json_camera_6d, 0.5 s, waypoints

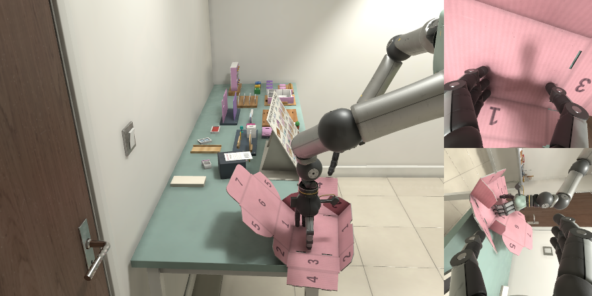R 396 30 1502, -46 52 -72, -13 -84 -52, 118, tips 0 -69 145, 23 67 147, 0 67 147, -23 67 147. L 273 274 1333, 5 91 40, -6 41 -91, 99, tips 0 59 145, 23 -58 147, 0 -58 147, -23 -57 147. Base. Camera 814, -5 -92 -40
{"right": {"position": [0.396, 0.030, 1.502], "rotation": [0.875, 0.146, -0.461, -0.134, -0.842, -0.522], "gripper": 0.118, "thumb": [0.000, -0.069, 0.145], "index": [0.023, 0.067, 0.147], "middle": [0.000, 0.067, 0.147], "ring": [-0.023, 0.067, 0.147]}, "left": {"position": [0.273, 0.274, 1.333], "rotation": [0.997, -0.023, -0.072, -0.056, 0.406, -0.912], "gripper": 0.099, "thumb": [0.000, 0.059, 0.145], "index": [0.023, -0.058, 0.147], "middle": [0.000, -0.058, 0.147], "ring": [-0.023, -0.057, 0.147]}, "base": [0.000, 0.000, 0.000]}

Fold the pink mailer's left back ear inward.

{"right": {"position": [0.373, 0.021, 1.464], "rotation": [0.921, 0.105, -0.375, -0.228, -0.635, -0.738], "gripper": 0.103, "thumb": [0.000, -0.063, 0.145], "index": [0.023, 0.059, 0.147], "middle": [0.000, 0.058, 0.147], "ring": [-0.023, 0.058, 0.147]}, "left": {"position": [0.270, 0.196, 1.281], "rotation": [0.997, -0.015, -0.077, -0.064, 0.418, -0.906], "gripper": 0.119, "thumb": [0.000, 0.069, 0.145], "index": [0.023, -0.068, 0.147], "middle": [0.000, -0.068, 0.147], "ring": [-0.023, -0.067, 0.147]}, "base": [0.000, 0.000, 0.000]}
